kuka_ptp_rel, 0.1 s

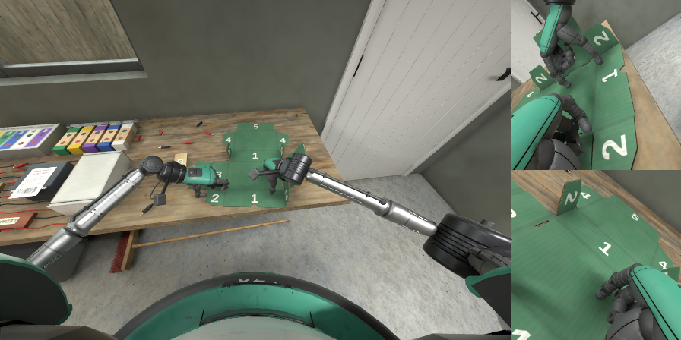R joints 38 37 -64 110 21 -66 56, 444 -40 17, -2 9 -100, 97 22 0, 51, tips 15 1 124, 15 91 126, 6 44 74, -10 40 66, -21 39 60. L joints 11 45 -25 103 85 -61 -59, 398 149 6, 3 -20 -98, -26 94 -20, 35, tips 15 -11 110, 16 -79 109, 6 -44 74, -10 -40 66, -22 -39 60. Torso joints 333. Base. Head 1 50. Camera 91 2 533, 62 1 -79, 2 -100 0

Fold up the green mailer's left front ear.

R: GRIP(49.8)
L: PTP_REL {A1 -0.84, A2 -0.84, A3 1.63, A4 -1.62, A5 4.15, A6 -0.79, A7 -3.18}
L: GRIP(32.3)
